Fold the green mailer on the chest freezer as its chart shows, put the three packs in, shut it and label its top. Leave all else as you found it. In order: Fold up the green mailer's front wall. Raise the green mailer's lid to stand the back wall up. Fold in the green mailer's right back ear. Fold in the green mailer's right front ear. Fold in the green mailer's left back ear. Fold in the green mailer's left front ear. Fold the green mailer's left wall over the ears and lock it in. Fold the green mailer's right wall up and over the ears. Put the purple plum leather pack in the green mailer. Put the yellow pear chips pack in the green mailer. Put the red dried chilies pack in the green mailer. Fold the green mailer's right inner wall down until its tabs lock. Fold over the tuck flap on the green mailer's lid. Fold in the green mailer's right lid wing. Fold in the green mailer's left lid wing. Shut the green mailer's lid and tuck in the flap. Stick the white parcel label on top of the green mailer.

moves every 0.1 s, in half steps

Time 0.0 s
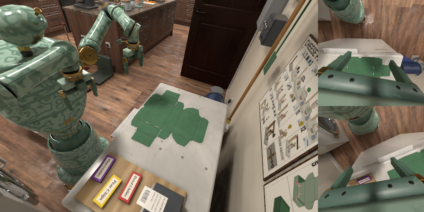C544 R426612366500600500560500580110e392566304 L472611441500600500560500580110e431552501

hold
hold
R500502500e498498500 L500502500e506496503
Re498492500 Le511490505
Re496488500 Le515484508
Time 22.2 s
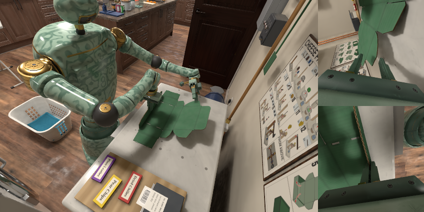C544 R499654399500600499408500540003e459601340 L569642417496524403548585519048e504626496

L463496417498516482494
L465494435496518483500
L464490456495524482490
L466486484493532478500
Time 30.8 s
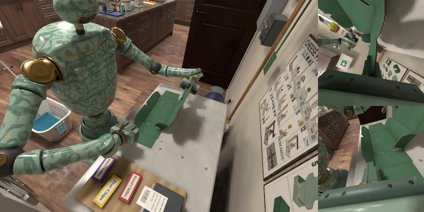C544 R477653368536547581592500460000e391612298 L546634408457525413589525462003e503630482

R467524552
R513514556
R543496529
R552480495
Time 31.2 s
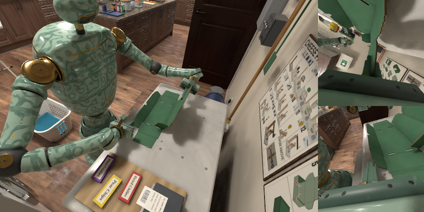C544 R475656377535547581592500460000e395615300 L546634408457525413589525463003e503630482

R552472488
R548472500
R544476519e549494506
R540484536
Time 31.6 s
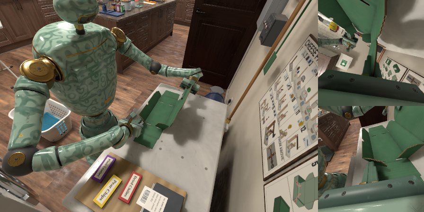C544 R487650377535547581592500460000e404615301 L547633408457525413590524463003e503630482

R530494545
R517502548
R507514548
R501518538
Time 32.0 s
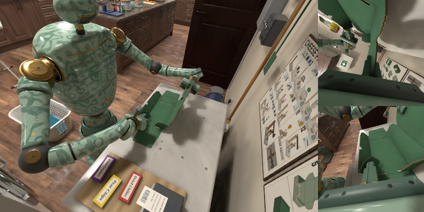C544 R492650385535547581592500460000e412616304 L546633408456525414589525462003e504630481

R494500494
R489476447502500499538
R488464427510500489500
R490462433519498478540
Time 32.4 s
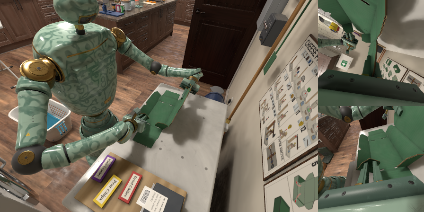C544 R490648379537544582592498460028e406615302 L547633408457525413589525462003e503630482

R499460451531496468540
R508460464538496463540
R509474480526498474536
hold
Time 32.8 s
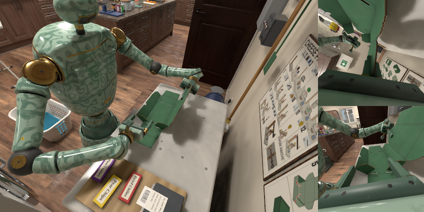C544 R491640371541517590591487461104e398624304 L546633408457525413589525462003e503630482

R500498500
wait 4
R500500500
hold
hold
hold
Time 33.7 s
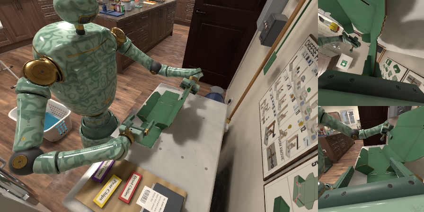C544 R491640371541516590591486461104e398624305 L546633408457525413589525462003e503630482

R509504532e512528518
R522508562e528540532
R527510566
R524508549500502500500
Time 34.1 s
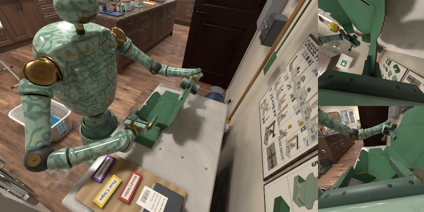C544 R495642382541516590591486461104e403630309 L547634408457525413589525463003e503630482

R518510524
R515508505
R521504491502500503500 L494496502
R527502487504500509500 L489494505
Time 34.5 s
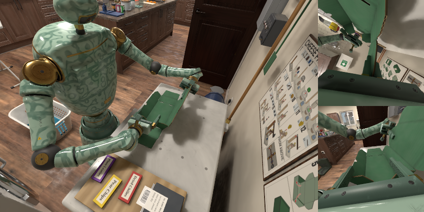C544 R499643383541515590591487460104e408631312 L546633408457525413589525462003e503630482

R532508484505500516500 L487494506
R533516485508500519500 L489496505
R521518491 L486496504
R507518496499500503480 L483494506
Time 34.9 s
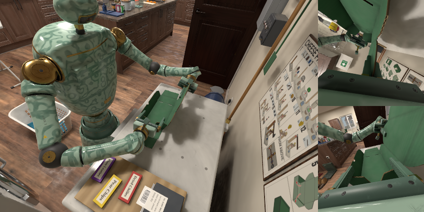C544 R505644381539515591592500461103e413630313 L543632410458525413590524464003e501632485

R501522497 L478496507
R500524500498502501468 L482498505499504503530
R500522500
L497500499
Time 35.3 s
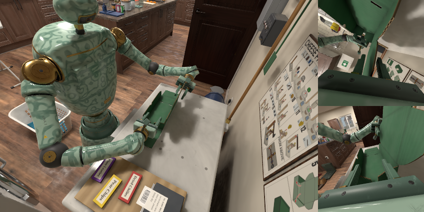C544 R505645380540514590591499460063e413631314 L540632411457525413589524463033e500634487

hold
L504496507502500499500
L522480541513504491500
L540466576525504486497e538442537
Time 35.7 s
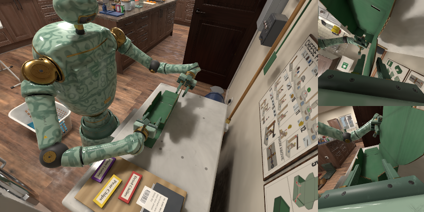C544 R505645380540514590591499460063e413631314 L542630414456529415590524462033e502631489

L542472580528496496500e532446541
L532488560527486511495
L520508535522474526500
L514524517517464537495
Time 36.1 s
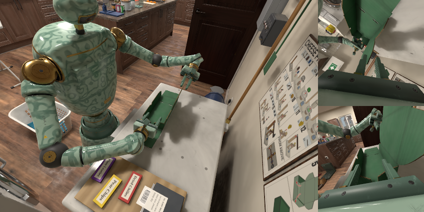C544 R505645380540515590591499459063e413631314 L549627427462543418590536476025e505624498

R497516499 L510532512516460542500
L509530511516458542495
L508532512516458542500
L508532512516458542495
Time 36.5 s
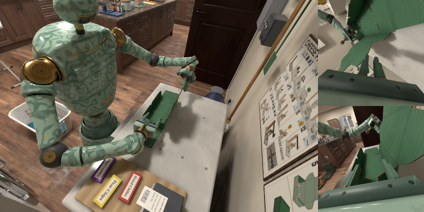C544 R505645380540514590591499459063e413631314 L551634430476542413573567512009e500628505

L509532513517458544500
L509532513516458542500
L509534513516458542500
L509534513516458542491
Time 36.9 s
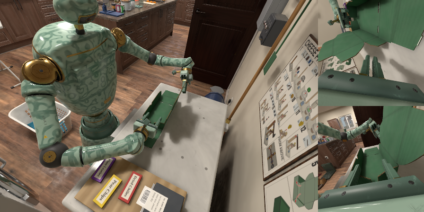C544 R505645380540515590591499459063e413631314 L552641433489547412540583539000e496629513

L509534513516458542500
L507530514516462540500
L504518509509476525500
L502508503
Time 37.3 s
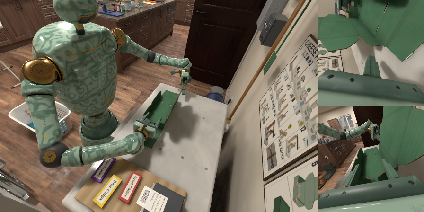C544 R505645380540515590591499459063e413631314 L553647435497552415510585552000e493627518

hold
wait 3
L502500499
L503500498
hold
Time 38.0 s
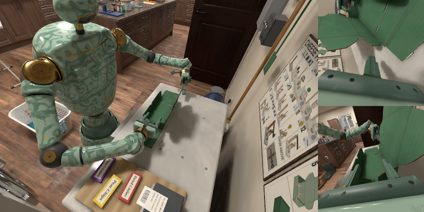C544 R505645380540515590591499459063e413631314 L554647435497552415510585552000e494628518

hold
hold
L481512467e494518487
R497514499 L461520440e488528482
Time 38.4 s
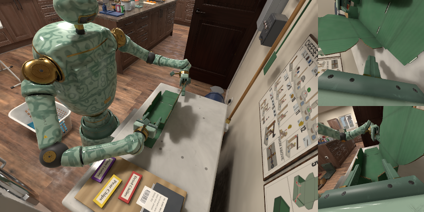C544 R505645380540515590591499459063e413631314 L551648431497552415510585552000e493629516

L450516456500498500500e478522503
L448508493e471510529
L448504508
L449504502
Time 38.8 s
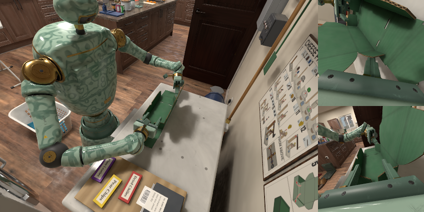C544 R505645380540515590591499460063e413631314 L541650428498553415510585552000e488632520

L451504487
L453506471
L464506459
L477506453
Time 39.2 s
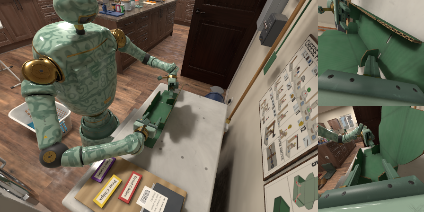C544 R505645380540515590592500460063e413631314 L531651422497553415510585552000e485634521

L495506448
L507506452
L512496500
L508486557500502500500
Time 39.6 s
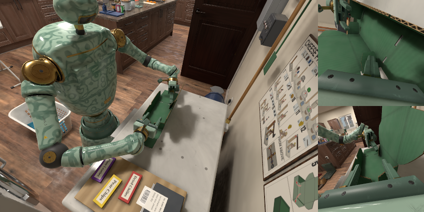C544 R505645380540515590591499460063e413631314 L532651418497553415510585552000e487636516

L496482596504512502500e487462564
L483484609509524503500e489450564
L460486610515536505500e494440564
L439490604516542506500
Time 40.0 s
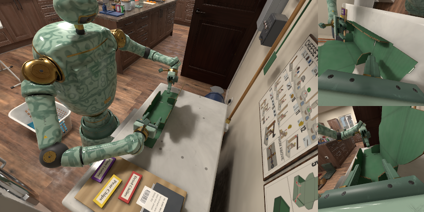C544 R505645380540515590591499459063e413631314 L526648440480559422519581556000e484626530

L425492580510532505500
L424496545505516504500
L442506492
L471514452501504502500
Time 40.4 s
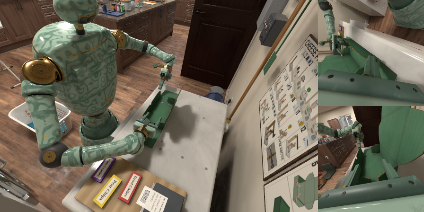C544 R505645380540515590591499459063e413631314 L513648446471561426523579557000e480617539

L505514449
L528512465
L536518467
L536520460
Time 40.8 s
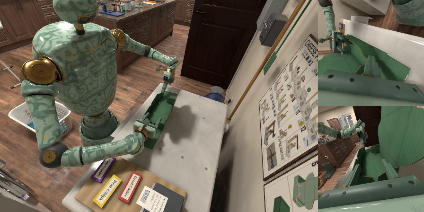C544 R505645380540515590591499460063e413631314 L518649438470561426524580556000e485623531

L524518449503500501500
L509516444
L494514447
L481512453e504524466
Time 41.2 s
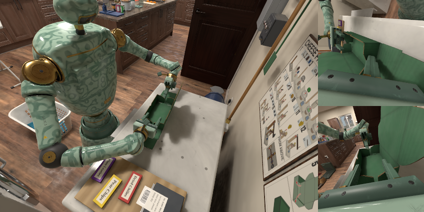C544 R505646380540515590592498460063e413631314 L520652426470561427523579557000e490628521

L462506463
L450506475
L482498509
L531488547502500499500
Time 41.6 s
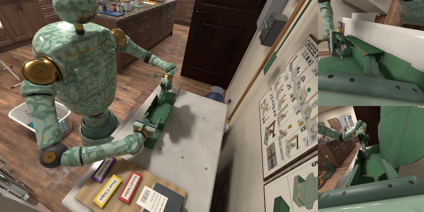C544 R505646380540515591592499460063e413631314 L514652423470562427523579557000e488631521

L557484577516500495500
L566486591530502488500
L573490593546502482500
L575492592557500477500e538442499
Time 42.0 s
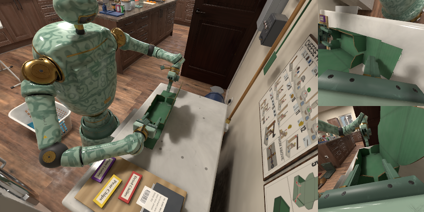C544 R505646380540515590592499460063e413631314 L529649444477581445531559574000e493618527

L569498584563500473500e537454488
L560504573565500472500e536464479
L542512556565500472500
L525518539560500475500
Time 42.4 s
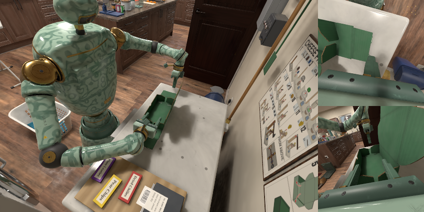C544 R505646380540515590592499460063e413631314 L539651458495599488538513592000e500610523

L513512520540500484500
L506504506516500492500
hold
hold
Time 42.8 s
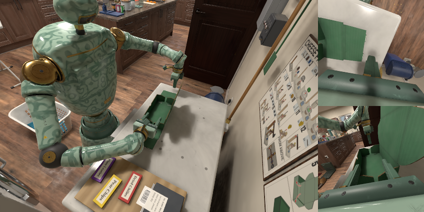C544 R505646380540515590592499460063e413631314 L540652460501600500538500593000e503609520

L498452494498500501500
L491410487495500503500
L466422463489498509500
L439458435480496518500
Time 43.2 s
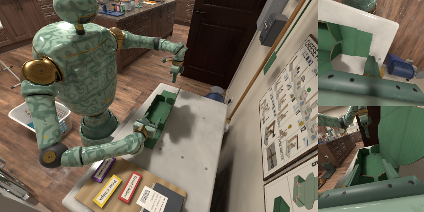C544 R505646380540515590592499460063e413631314 L535638454496600494537507593000e506602520

L422484417475496524500e507514478
L416500412473496525500
L430522426477496520500
L451542446483496514500
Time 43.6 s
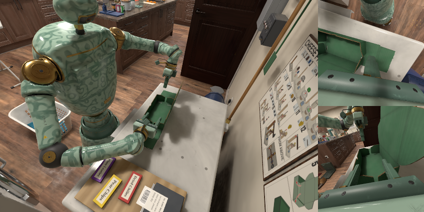C544 R505646380540515590592499460063e413631314 L519640438482596477532527591000e507606515

L473564470491498508500
L490574485
L500554471498500501500
L502526451e507530455
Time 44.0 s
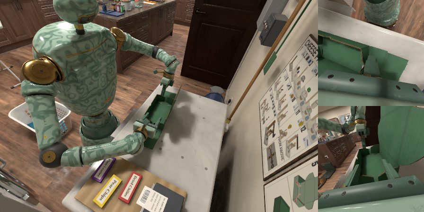C544 R505646380540515590592499460063e413631314 L517652432480595475530531590000e504615512

L497508445
L487502451
L465498458
L451494465
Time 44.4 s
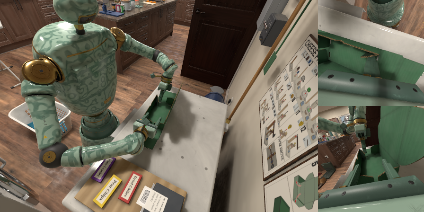C544 R505646380540515590592498460063e413631314 L512652421480595475530530590000e507618503

L474478474
L507456486
L522434500502500499500
L523430516503500498500e518454502
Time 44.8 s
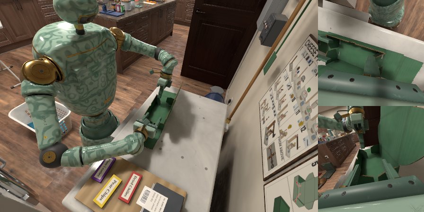C544 R505646380540515591592499460063e413631314 L512644419481595475530530590000e510613500

L532464546507500493500e505470526
L544510574512502490500e490486547
L550532587517502489500e483494554
L552536590518500488500e479498552
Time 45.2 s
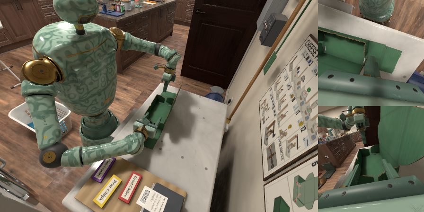C544 R505646380540515590592499460063e413631314 L520642433487598483533521592000e509608509

L553538589517500486500
L552538590517502486500
L552536590517502486500
L547532584516502487500
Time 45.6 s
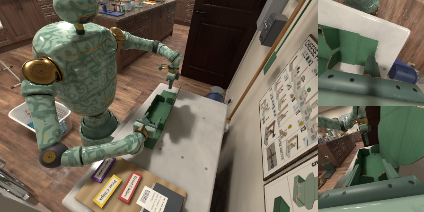C544 R505646380540515590592499460063e413631314 L532651455498600497535504594000e504608519

L529522552512500492500
L512508518505500497500
hold
hold
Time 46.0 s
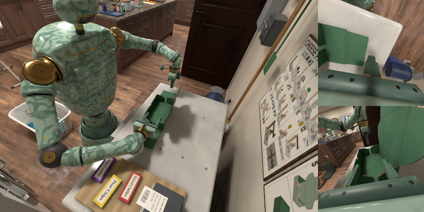C544 R505646380540515590592499460063e413631314 L535652459500600500535500594000e502608522

L501524497
L498548497
L498546497
L501530497e492522495
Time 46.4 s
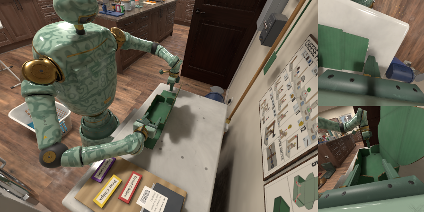C544 R505646380540515590592499460063e413631314 L535660459500600500535500594000e501611522

L498516494
L495508489
L494506483
L491504479
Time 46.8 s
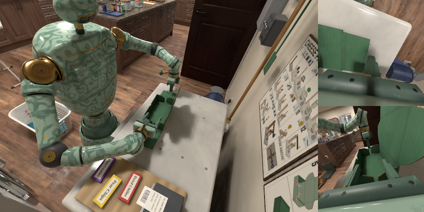C544 R505646380540515590592499460063e413631314 L534660458501600501535499594000e501613520

L494498483
L498490489
L499480491
L496472491
